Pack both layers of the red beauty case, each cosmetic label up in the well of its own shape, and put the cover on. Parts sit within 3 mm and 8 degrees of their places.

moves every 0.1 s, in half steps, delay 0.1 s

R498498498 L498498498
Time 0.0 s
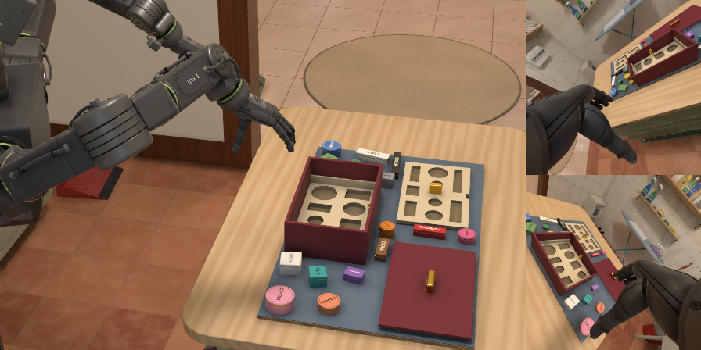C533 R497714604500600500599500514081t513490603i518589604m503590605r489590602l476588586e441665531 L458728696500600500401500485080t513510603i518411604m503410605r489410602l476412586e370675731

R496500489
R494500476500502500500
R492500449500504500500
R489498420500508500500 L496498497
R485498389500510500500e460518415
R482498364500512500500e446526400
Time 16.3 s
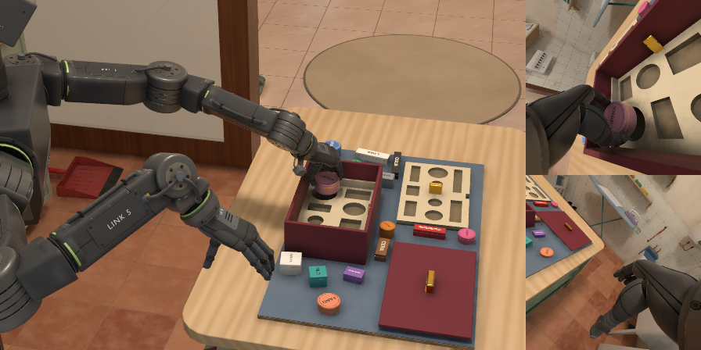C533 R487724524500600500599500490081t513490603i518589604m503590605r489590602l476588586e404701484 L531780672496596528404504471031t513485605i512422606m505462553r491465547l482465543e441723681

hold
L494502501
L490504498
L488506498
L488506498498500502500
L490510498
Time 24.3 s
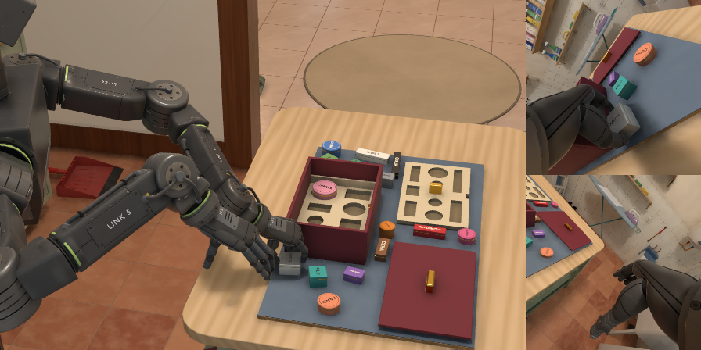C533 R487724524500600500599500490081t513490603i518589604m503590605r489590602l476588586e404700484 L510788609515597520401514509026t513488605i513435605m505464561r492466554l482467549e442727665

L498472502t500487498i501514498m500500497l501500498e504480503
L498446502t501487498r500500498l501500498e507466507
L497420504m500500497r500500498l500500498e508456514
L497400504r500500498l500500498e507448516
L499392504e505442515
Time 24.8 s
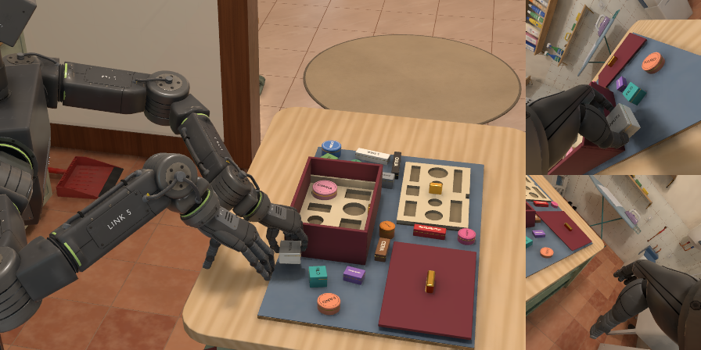C533 R487724524500600500599500490081t513490603i518589604m503590605r489590602l476588586e404700484 L510776609515597520401514509025t513488605i512436606m505463556r492466551l482467546e443720668

L506400509498500498500m500500498r500500498l500500498e503448517
L517420520496502497500e503462517
L539448542495504493500e498480530
L559472564494508491500m500499498r500499499l500499499e494492544
L581488587490510488500e490504551
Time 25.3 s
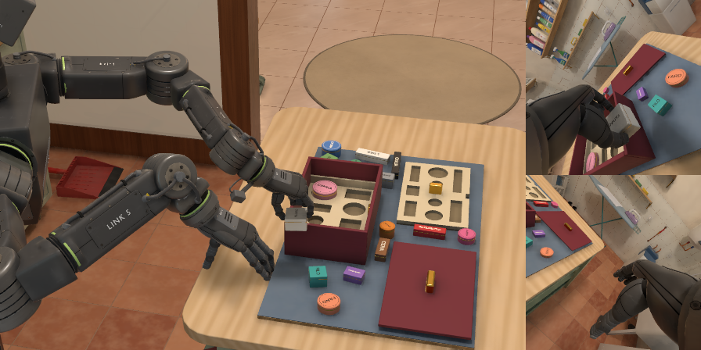C533 R487724524500600500599500490081t513490603i518589604m503590605r489590602l476588586e404700484 L516760614519597517402517511025t513488605i512436606m505463554r492466549l482467544e444712674

L592494602487510485500e490512549
L599500607485512483500e487518544
L596506604485512483500r500499499l500499499
L580520589489510484500
L564536570491508486500
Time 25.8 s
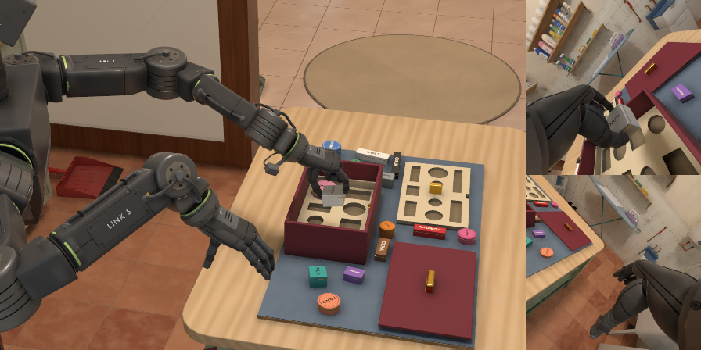C533 R487724524500600500599500490081t513490603i518589604m503590605r489590602l476588586e404701484 L537761635530595506405528516026t513488605i512436606m505462553r492465548l482465543e441715682

L538558544
L520570524
L504574511
L499568504
L496552501
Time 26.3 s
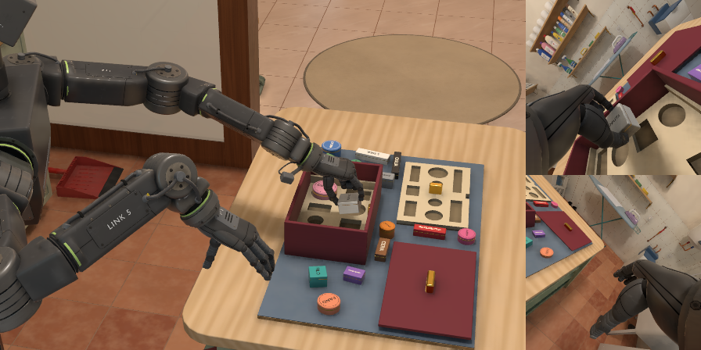C533 R487724524500600500599500490081t513490603i518589604m503590605r489590602l476588586e404701484 L542775641533594503407532518026t513488605i512436606m505462553r492465547l482465542e441724679

L496534501
L496518501
hold
hold
hold
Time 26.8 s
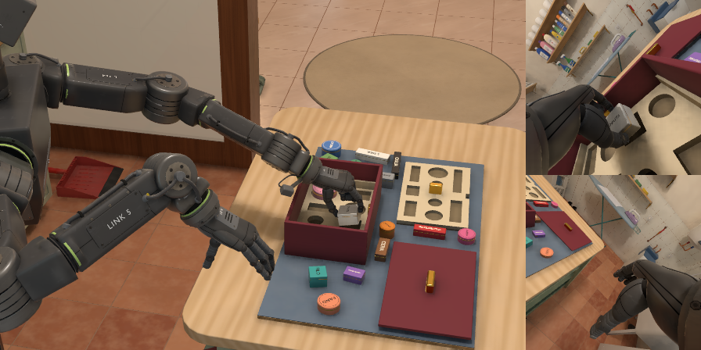C533 R487724524500600500599500490081t513490603i518589604m503590605r489590602l476588586e404701484 L542780641533594503407532518026t513488605i512436606m505462553r492465547l482465542e441727677

L498502500498502498500
L498508500
L498512500498502498500
L498512502
L495508505
L493504507502500500500
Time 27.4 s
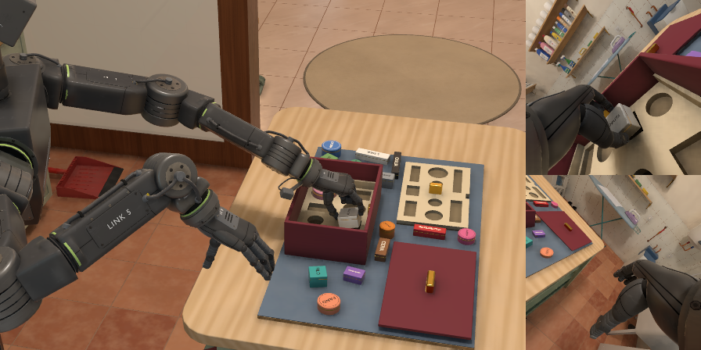C533 R487724524500600500599500490081t513490603i518589604m503590605r489590602l476588586e404701484 L543781640534594502408534518026t513488605i512436606m505462553r492465547l482465542e440729676

L495502505507500503500
L498504498517500509500
L502504492520500512500
L502504490520500514500t499487498r499499499
L501504494515500509500
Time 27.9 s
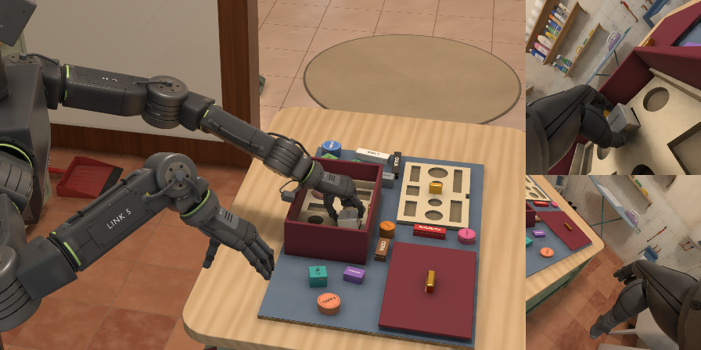C533 R487724524500600500599500490081t513490603i518589604m503590605r489590602l476588586e404701484 L543783640529595510406527521026t513488605i512436606m505462553r492465547l482465542e442727670

L498504498
L496502501
hold
hold
hold
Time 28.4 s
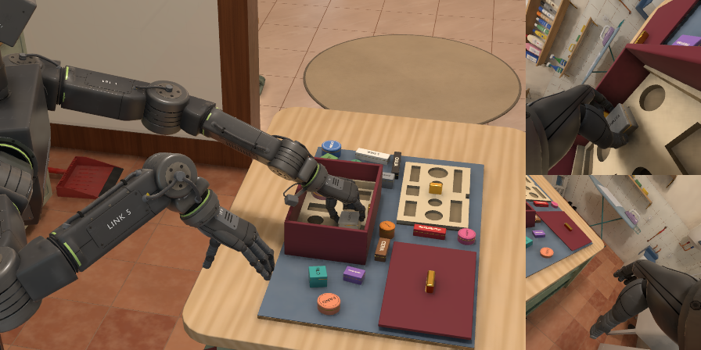C533 R487724524500600500599500490081t513490603i518589604m503590605r489590602l476588586e404700484 L543784640527595515405523522026t512488604i512436606m505462553r491464547l482465542e442727666

hold
Ri499500500m500494500r500499500
Ri498500500m500472495r500483501l501493503
Ri496500500m501453477r501456489l503469505
Ri496500500m502457464r502447464l506449488
Rm502477467r502465456l505455464
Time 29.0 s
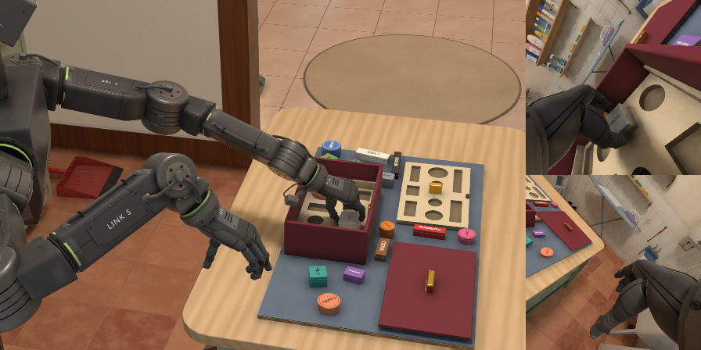C533 R487724524500600500599500490067t513490603i515589604m503550592r490557598l478567591e404701484 L543784640527595515405523522026t512488604i512436606m505462553r491464547l482465542e442727666

Rm501493482r501488469l505478461
Rm500498493l501497477
Rm500500495l500501493
Rt500502501i500497501r500500496l500500497 Lt501490499i501509499
Rt500508501i500492501m500500498 Lt500497500i500503500
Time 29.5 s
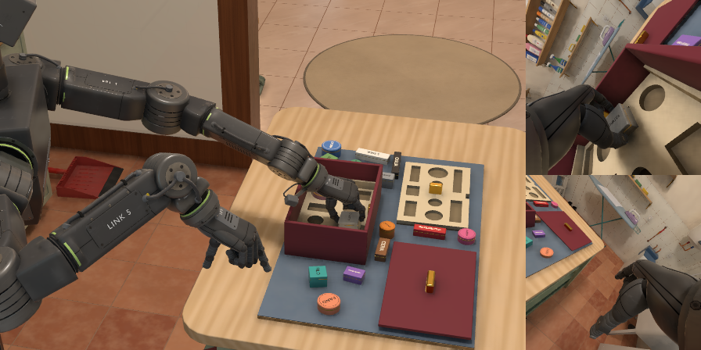C533 R487724524500600500599500490060t513490603i513587605m505537563r491533558l482533551e404701484 L543784640527595515405523522026t512488604i512436606m505462553r491464547l482465542e442727666

Rt500511501i500488501l500500499 Lt500501500i500499500
Rt500512501i500490500 Lt500501500i500499500
Lt500502500i500499500
Ri500494499 Lt500503500i500498500
Rt500503498i500497499 Lt500505500i500495500m500500501r500501501l500500501
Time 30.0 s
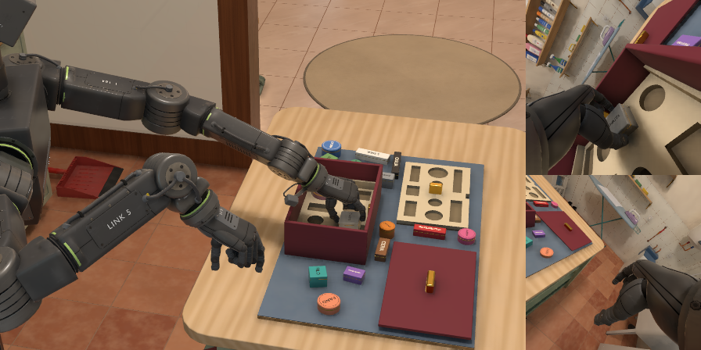C533 R487724524500600500599500490038t513504605i513572606m505537563r491533556l482533550e404701484 L543784640527595515405523522029t512490604i512433606m505462553r491464547l482465542e442727666

Ri500501500 Lt501505500m500501505l500501503
Rt500511500i500488499m500500499r500500499l500500499 Lt501505500i500498500m500500505r500500504l501502505
Rt500501500i500498500m501500500r500501500l500501500 Lt502504500m500500505r500501503l500501503
Rt500507500i500493500l501500500 Lm500500505r500501506
Rt500499500i500505500m500500501l500500501 Ll500500501
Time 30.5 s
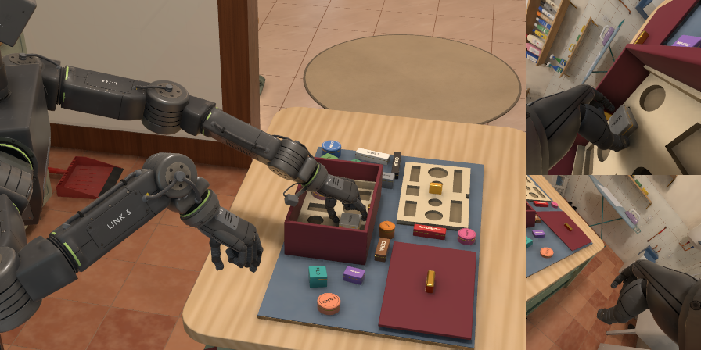C533 R487724524500600500599500490028t513510605i513565605m505536562r491534555l482533550e404701484 L543784640527595515405523522034t512493604i512430606m505463559r491465550l481467546e442727666

R499498504m499500500 L496498501t502503500r500500504
R502498513500494500500 L496490501m500500501l501500501
R509498526498484502500 L495474503t502503500l501500501e504482511
R521498549495468503500 L493446503t501500500l500500501e504464529
R533498572493454505500 L489420506t499497500l500500501
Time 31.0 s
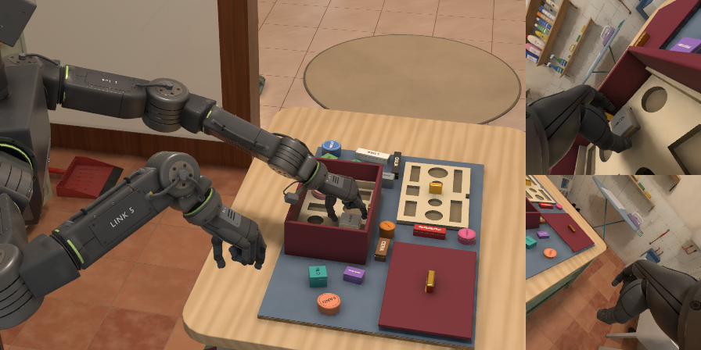C533 R488724527499600499600501495030t513510605i513569605m505536562r491534556l482533550e405699484 L543782640527595515405523522036t514495604i512430606m505463562r491466555l482467548e442727667

R543504594493438507500 L469400514497500504500l500500501
R550512610491428506500 L448388525497498506500t499497500l500500501
R554528619489422504500 L417380539494496509500e477424618
R556542621489420502500e559472540 L391380548494496511500l501500501e459422628
R556560621489420502500e599476576 L371386556493494515500e443426627
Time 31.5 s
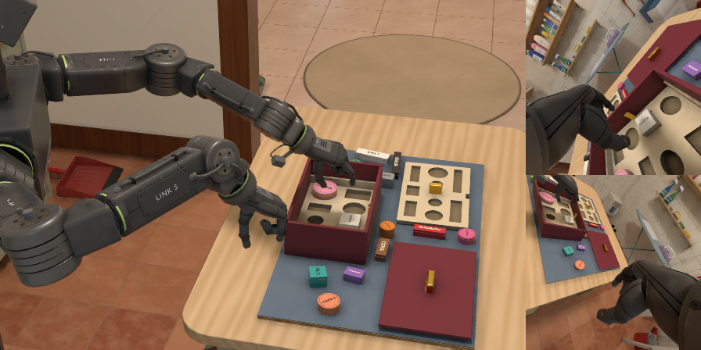C533 R499727547496599490590507542031t513510605i513569605m505536562r491534556l482533550e419688493 L534760644524596513404521520033t513492604i512430606m505463562r491466555l482467549e441714685

R556572621487420502500e604492585 L360398560491494517500e432438621
R556580621488420500500e606506596 L358422562491494517500e426454610
R556586621489420496500 L357448564491494517500e419472602
R554586621489420494500 L359472564493494517500e415486593
R554584621489422492500 L359486562493494517500e407492588
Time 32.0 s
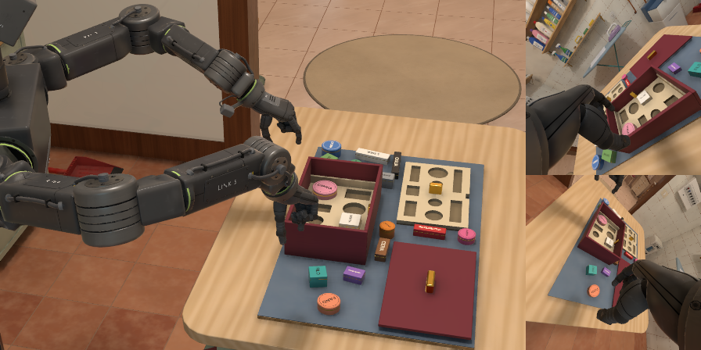C533 R513745575505598480546515587031t513510605i513569605m505536562r491534556l482533550e444688516 L501742658514599507402513514032t513492604i512430606m505463562r491466555l482467550e422701716

R551584614489424492500 L359496562491494517500e403498579
R547584605491430492500 L360500560491494517500
R536586587493442493500 L369502556491494517500
R526586564497456493500 L385504549493494515500
R513586537499474494500 L414508534496496511500
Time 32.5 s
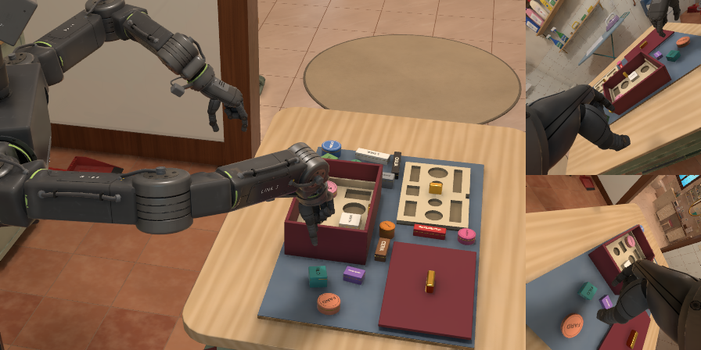C533 R523763596519596479501521598031t513510605i513569605m505536562r491534556l482533550e458703539 L473742670504600501400504509032t513492604i512430606m505463562r491466555l482467550e400702731

R505582515 L443512521497498507500
R502574502 L469510510499498506500
R500564498
R498546498e503522515
R498530498e504516513
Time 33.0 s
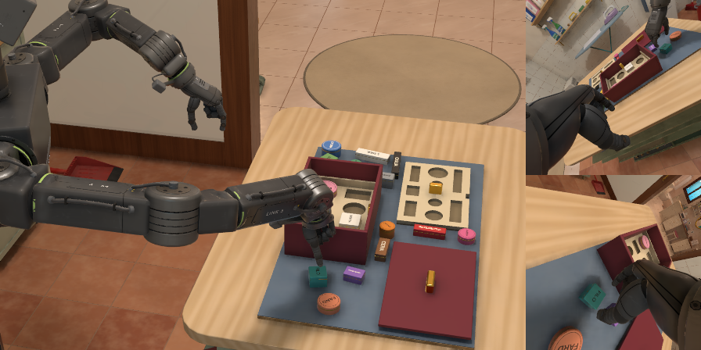C533 R524779598522596481496521598031t513510605i513569605m505536562r491534556l482533550e459712544 L465744673500600500400500508032t513492604i512430606m505463562r491466555l482467550e393703734

hold
R496506499
hold
hold
R498498498
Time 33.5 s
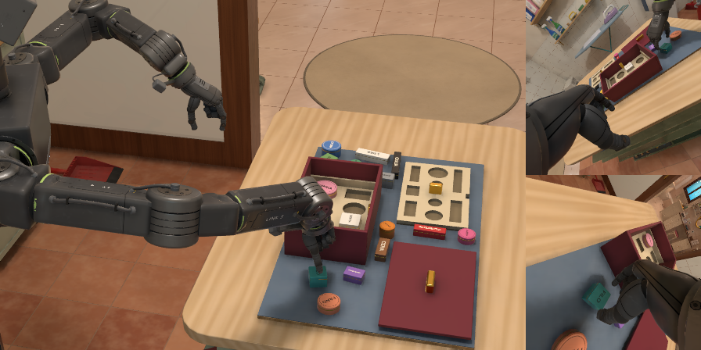C533 R524781598522596481496521598031t513510605i513569605m505536562r491534556l482533550e459713544 L465744673500600500400500508032t513492604i512430606m505463562r491466555l482467550e393703734

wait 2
L499500496
R496498497
L499500496
hold
R498498498
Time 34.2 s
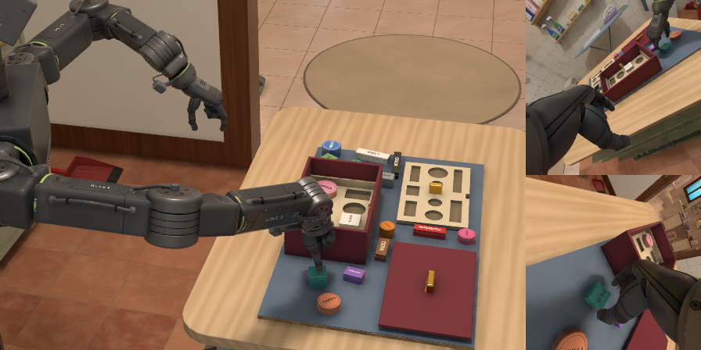C533 R524781598522596481497521598031t513510605i513569605m505536562r491534556l482533550e459713544 L465744673500600500400500508032t513492604i512430606m505463562r491466555l482467550e394703734

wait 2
R496506499500498500500
R494516499
R494526499
R496532499
R496530499
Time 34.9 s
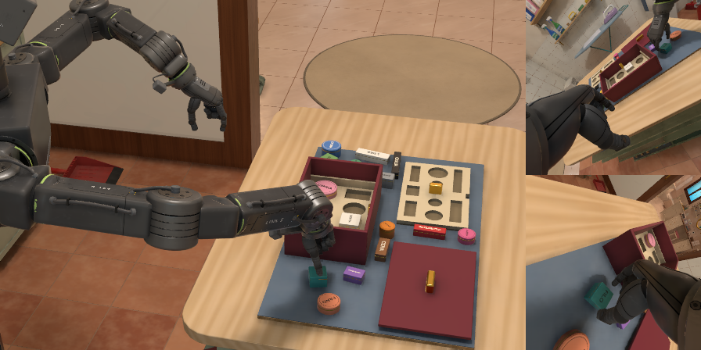C533 R524784598522596481496521598031t513510605i513569605m505536562r491534556l482533550e458716545 L465744673500600500400500508032t513492604i512430606m505463562r491466555l482467550e394703734

R496522499
R496512497
hold
R498500498
hold
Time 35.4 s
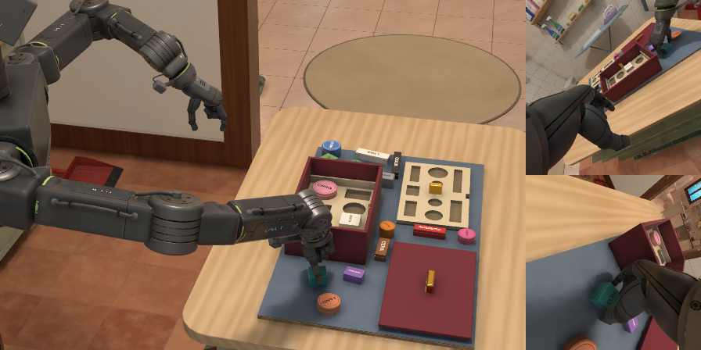C533 R524788598522596481496521598031t513510605i513569605m505536562r491534556l482533550e458718545 L465744673500600500400500508032t513492604i512430606m505463562r491466555l482467550e394703734

hold
Rt500503500i500497500
Rt500505500i500495500
Ri500495500
Rt500505500i500495500
Rt500504500i500496500
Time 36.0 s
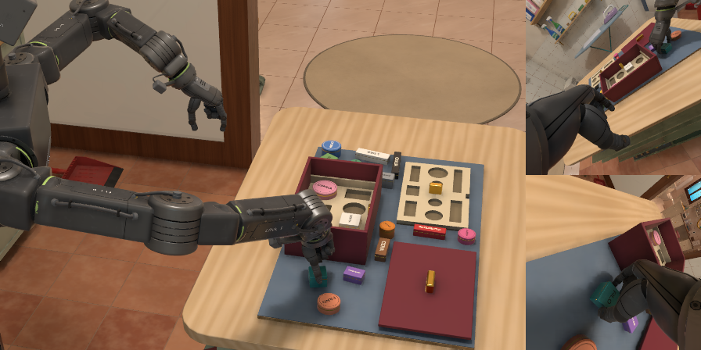C533 R524788598522596481496521598024t513514605i513565605m505536562r491534556l482533550e458718546 L465744673500600500400500508032t513492604i512430606m505463562r491466555l482467550e394703734

Rt500504500i500496500
Rt500502499i500498500
Rt500506499i500494499m501500499r500500499l501500499
Rt500511498i501489498m501500497r500500497l501500498
Rt500511498i501488498
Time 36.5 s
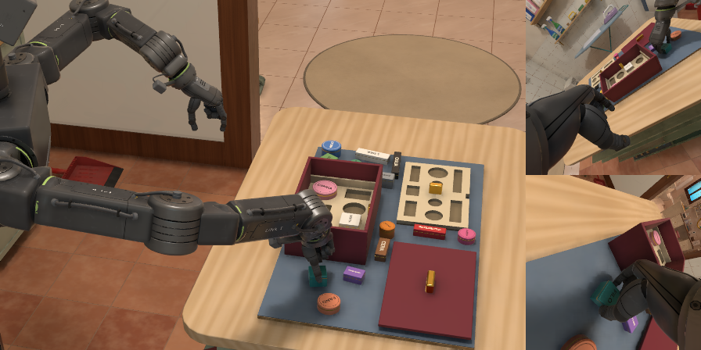C533 R524788598522596481496521598020t513517604i513562605m505536561r492534555l482533549e458718546 L465744673500600500400500508032t513492604i512430606m505463562r491466555l482467550e394703734

R496496499t501512498i502488498m500500497l501500498
R496488499i501488498m500500497r500500498l500500498
R496472497t501512498r500500498
R498446498m500500497r500500498l500500498
R498420500e505452495
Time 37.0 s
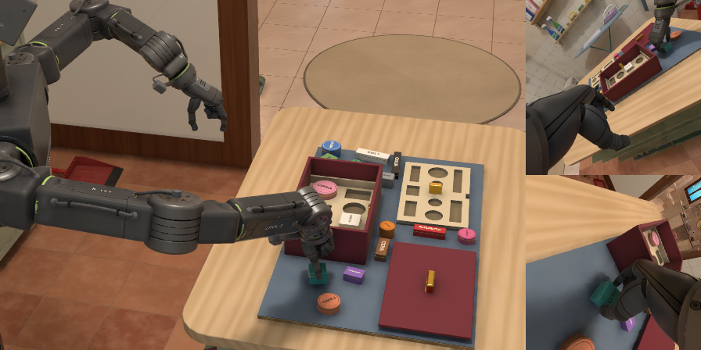C533 R524784598522596481496521598020t513517605i512562605m506536557r492534551l482533546e458715544 L465744673500600500400500508032t513492604i512430606m505463562r491466555l482467550e394703734

R496398511498502500500m500500497r500500498l500501498
R495392527496506497500
R490402559495514495500
R489420589494520491500m500501499r500501498l500501498
R485448617490526488500e505452591
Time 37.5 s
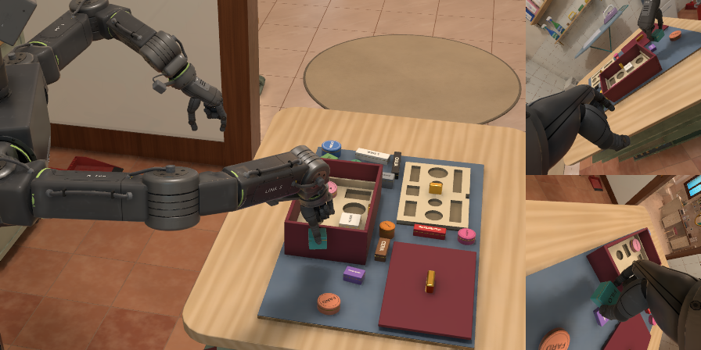C533 R523763607523594477503523597020t513517605i512562605m506537554r492534549l482534544e459702547 L465744673500600500400500508032t513492604i512430606m505463562r491466555l482467550e394703734

R485472630488530488500e500464614
R485492617490528488500e497476618
R488504593492522490500r500501499
R493518558495514493500
R494534529
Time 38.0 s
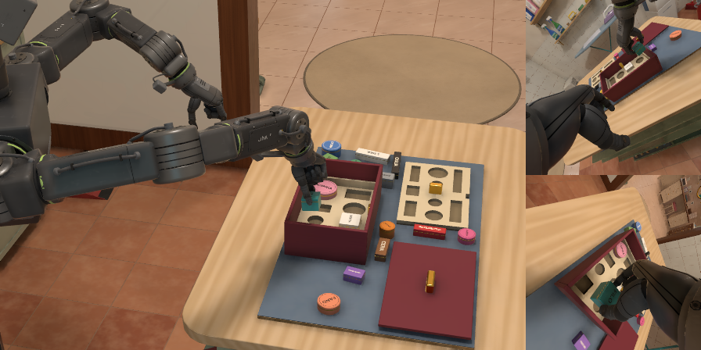C533 R521761628525591466521529593020t513517605i512562605m506537553r492535547l482535543e459696565 L465744673500600500400500507032t513492604i512430606m505463562r491466555l482467550e394703734

R496548509
R498554500
R496548497500500498500
R496532497
R496516497
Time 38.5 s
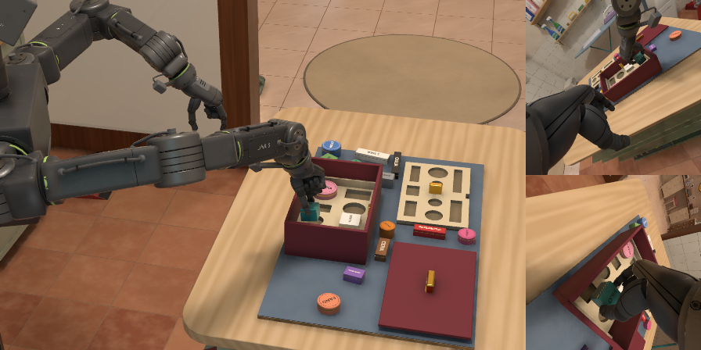C533 R521771631525590465524530593020t513517605i512562605m506537553r492536547l482535543e458702571 L465744673500600500400500508032t513492604i512430606m505463562r491466555l482467550e394703734

hold
R498500498
hold
hold
R496508497
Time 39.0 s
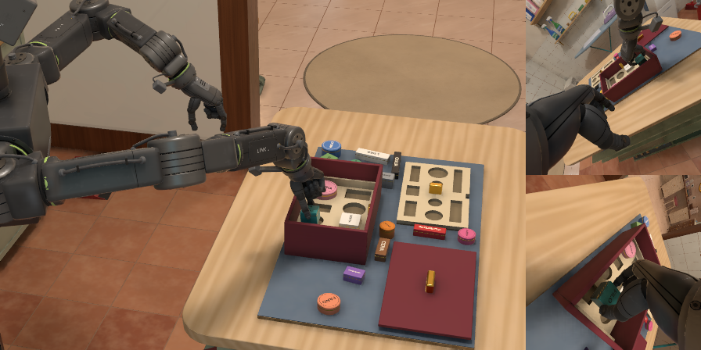C533 R521772631525590465524530593020t513517605i512562605m506537553r492536547l482535543e459703571 L465744673500600500400500508032t513492604i512430606m505463562r491466555l482467550e394703734

R497518495
R497530495
R499536496
R499536496500500502500
R499530496
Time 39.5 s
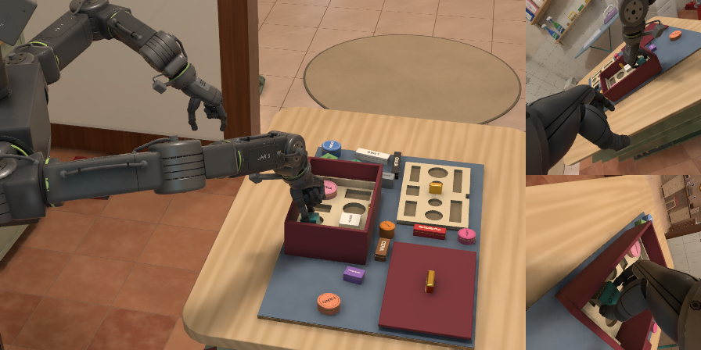C533 R521777631525590465524530593020t513517605i512562605m506537553r492536547l482535543e459706572 L465744673500600500400500508032t513492604i512430606m505463562r491466555l482467550e394703734

R496522497
R496516499
R494508501
R493504503502500500500
R496500499511500504500
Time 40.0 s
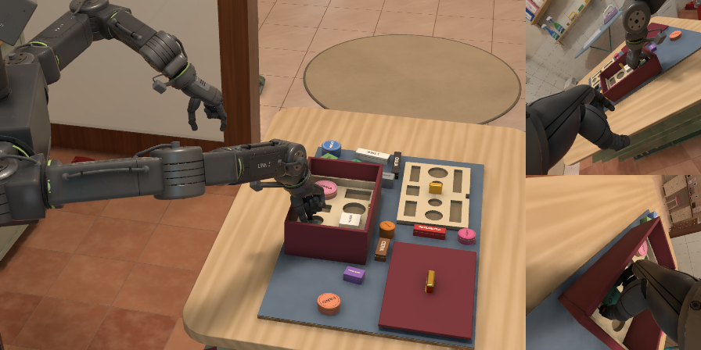C533 R520782631524590465523530592020t513517605i512562605m506537553r492536547l482535543e458710573 L465744673500600500400500508032t513492604i512430606m505463562r491466555l482467550e394703734

R500502492518500510500
R505502487524500513500
R505504487524500515500
R502506490
R499508494
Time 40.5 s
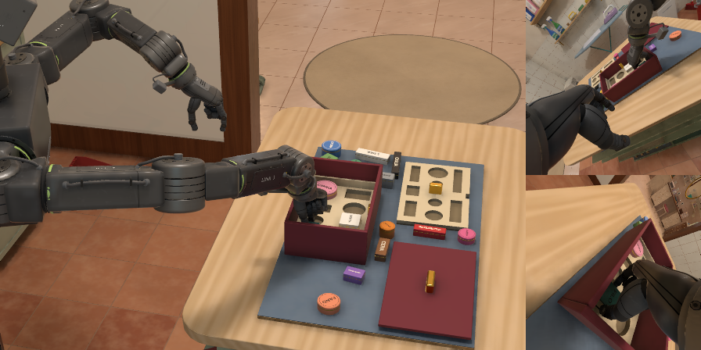C533 R521783630517596477521519596020t513517605i512561605m506537553r492536547l482535543e459714569 L465744673500600500400500508032t513492604i512430606m505463562r491466555l482467550e394703734

R496506497
R496502497502500500500
hold
hold
hold
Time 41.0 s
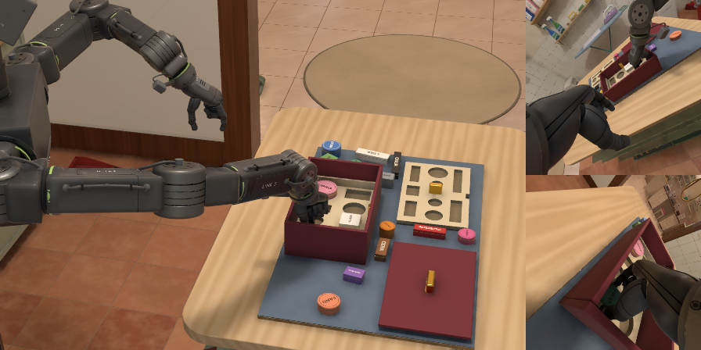C533 R521784630516597479521517596020t513517605i512561605m506537553r492536547l482535543e459716568 L465744673500600500400500508032t513492604i512430606m505463562r491466555l482467550e394703734

Rt500506499i501494499
Rt500501500i500499500
Rt500499500i500501500
Rt500498500i500501500
Rt500498500i500502500
Rt500497500i500503500
Rt500497500
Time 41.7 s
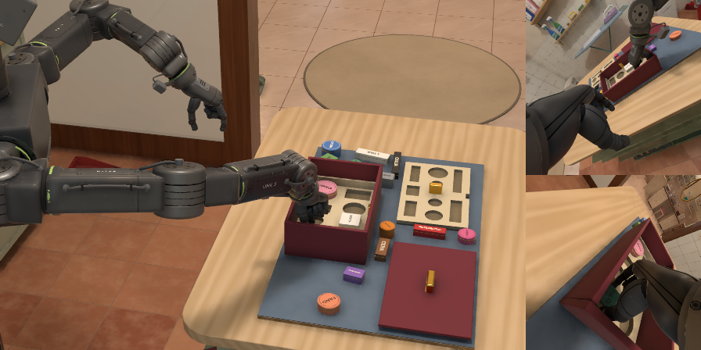C533 R521784630516597479521517596025t513514605i512565606m506537553r492536547l482535543e459716568 L465744673500600500400500508032t513492604i512430606m505463562r491466555l482467550e394703734

Rt500498500m500499504r500498502l500498502
Rm500499506r500498505l500498504
Rm500499506r500499505
R496494497l501500503
R496484497r500500502
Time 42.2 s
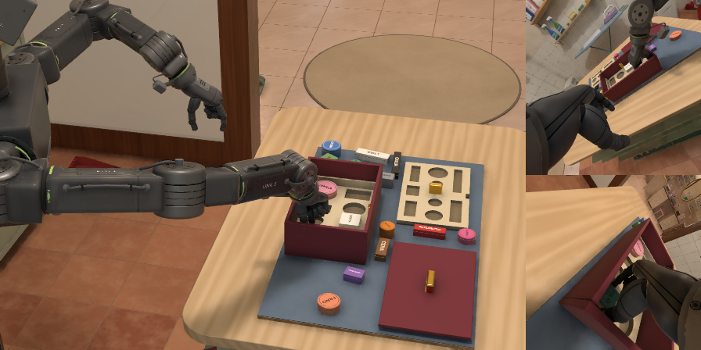C533 R521784630516597479521517596027t512512605i512566605m506536560r492534552l482533547e459716568 L465744673500600500400500508032t513492604i512430606m505463562r491466555l482467550e394703734

R496464497
R498440498m500500501r500500501l500500501
R498416498m500500502r500500502l500500501
R498400498l500500501
R496390499l500500502
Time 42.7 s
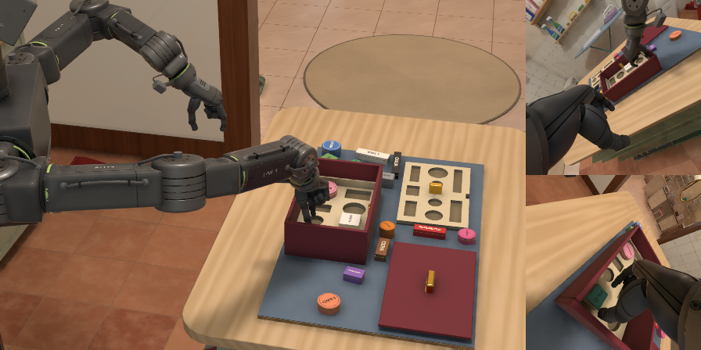C533 R521773630516596479521517596027t512512605i512566606m506536561r492534554l482533548e459711566 L465744673500600500400500508032t513492604i512430606m505463562r491466555l482467550e394703734

R496388497
R496408497e498452502
R496444497
hold
hold
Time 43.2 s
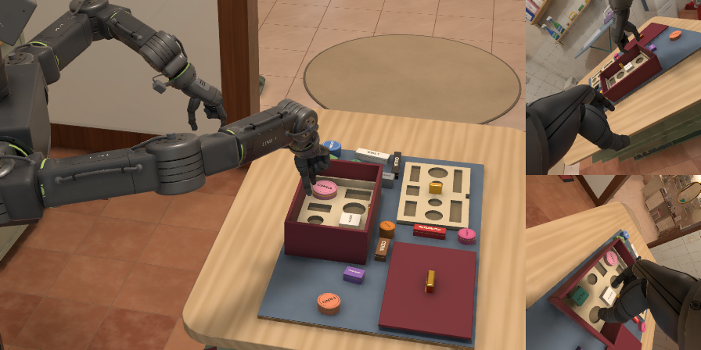C533 R521755630516596479521517596027t512512605i512566606m506536562r492534555l482533550e459699564 L465744673500600500400500508032t513492604i512430606m505463562r491466555l482467550e394703734

hold
hold
B504505503
B511513507
B519523512
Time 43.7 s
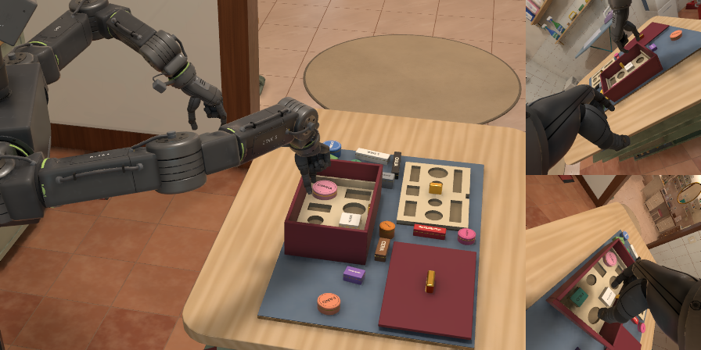C533 R522754633516597480520517596027t512512605i512566606m506536562r492534555l482533550e461700567 L466743675500600500400500507032t513492604i512430606m505463562r491466555l482467550e394703737

B527531516
B533539521
B538545524
B541549526
B542551527
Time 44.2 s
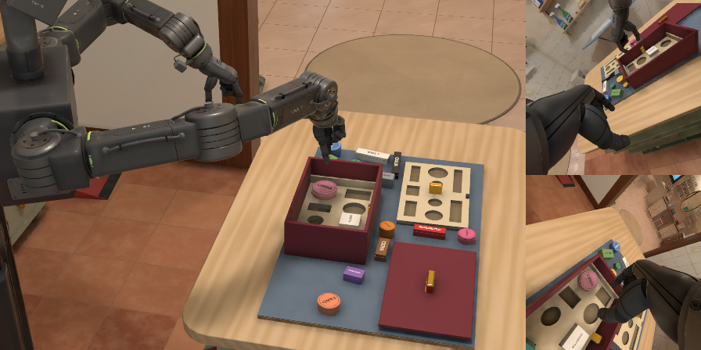C533 R534755670517597481513517598027t512512605i512566605m506536562r492534555l482533550e478700599 L475744708500600500400500499032t513492604i512430606m505463562r491466555l482467550e398703762

B542552527
B541551527
B539547525
B534541522
B528533518
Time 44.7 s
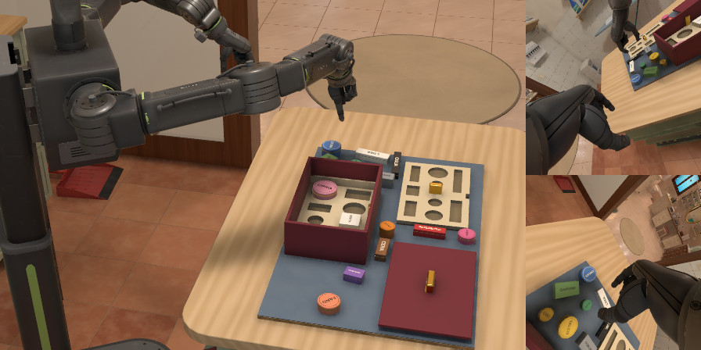C533 R543755711519596482504518598027t512512605i512566606m506536562r492534555l482533550e492699632 L481744744500600500400500490032t513492604i512430606m505463562r491466555l482467550e399703789

B521525514
B514516509
B506507503
hold
hold
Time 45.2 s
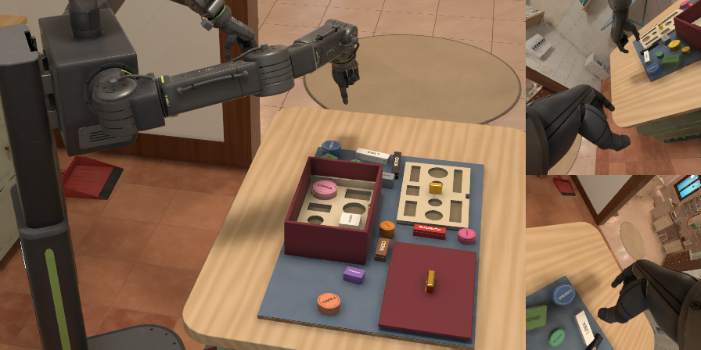C533 R546755728520596483501518598027t512512605i512566606m506536562r492534555l482533550e499699650 L482744759500600500401500487032t513492604i512430606m505463562r491466555l482467550e400703803

hold
hold
hold
hold
hold
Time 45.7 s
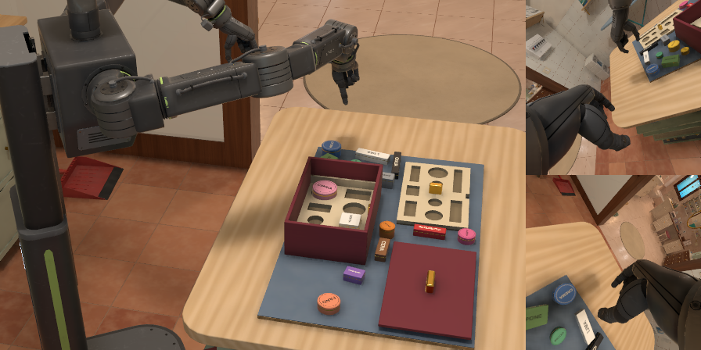C533 R545755728520596483501518598027t512512605i512566606m506536562r492534555l482533550e498699650 L482744759500600500401500487032t513492604i512430606m505463562r491466555l482467550e399703803

hold
R494498491502506502500t500495500i500505500
R491498484505514507500t500489500i500511500
R485498471509528514500t500488500i500512500
R480498455517540520500
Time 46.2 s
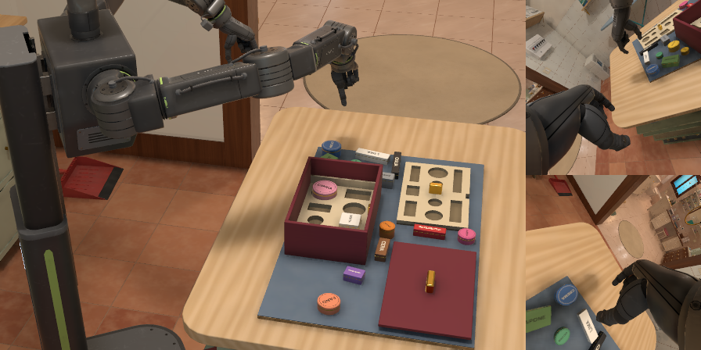C533 R544755726517597483505516599037t512505605i512574606m506536562r492534555l482533550e499699649 L482744758500600500401500487032t513492604i512430606m505463562r491466555l482467550e400703803

R475498442524552525500
R469500431530562526500e508474396
R468504426532566525500e499466392
R465514428534566523500e491464398
R466532434533560521500e490480415
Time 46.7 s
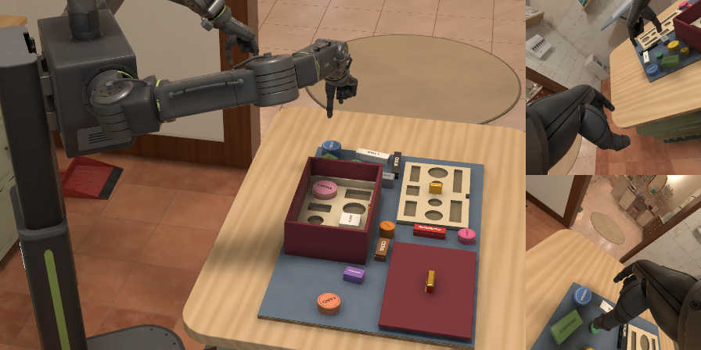C533 R539755714496600500544502590046t512499605i512579606m506536562r492534555l482533550e501694629 L482744758500600500401500487032t513492604i512430606m505463562r491466555l482467550e399703803

R470554445529550516500e495510432
R477578463520534510500e502540458
R486596477513520507500e508560481
R492598490506510503500e510564502
R495588495e508558510
